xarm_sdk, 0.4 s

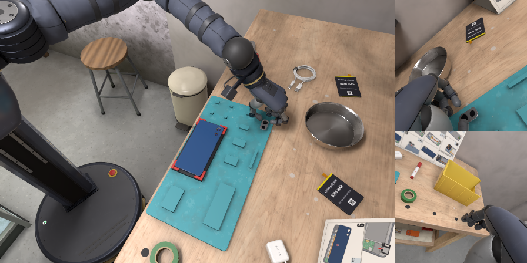R 373 13 280, 0 0 -100, 100 0 0, 96, tips 15 -12 123, 21 106 124, 4 106 125, -13 107 122, -28 104 102. L 490 613 29, 0 0 -100, -92 -40 0, 11, tips 18 -29 106, 18 -65 107, 6 -43 74, -10 -40 66, -22 -39 60. Base. Camera 700 217 616, -45 33 -83, 66 75 -6
right.set_servo_cartesian([372.9, 13.3, 280.4, -180.0, 0.0, 90.0])
right.set_gripper_position(850)
right.move_thumb(14.9, -12.0, 123.1)
right.move_index(21.1, 105.6, 124.2)
right.move_middle(3.9, 106.3, 125.3)
right.move_ring(-12.6, 106.7, 121.6)
right.move_little(-28.2, 104.4, 102.2)
left.set_servo_cartesian([489.7, 612.8, 29.0, 179.9, -0.2, -66.7])
left.set_gripper_position(94)
left.move_thumb(17.8, -28.8, 106.2)
left.move_index(17.6, -65.3, 107.5)
left.move_middle(6.4, -43.5, 74.4)
left.move_ring(-10.0, -40.1, 66.0)
left.move_little(-21.6, -39.0, 59.7)
base.move(0.0, 0.0, 0.0)

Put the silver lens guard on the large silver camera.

right.set_servo_cartesian([373.1, 13.3, 280.3, -180.0, -0.1, 90.0])
left.set_servo_cartesian([489.9, 612.9, 14.0, 179.9, -0.2, -66.3])
left.move_thumb(17.4, -28.5, 106.2)
left.move_middle(6.4, -43.5, 74.5)
left.move_ring(-10.1, -40.2, 65.6)
left.move_little(-21.2, -39.0, 59.0)
base.move(0.2, 0.0, 0.0)
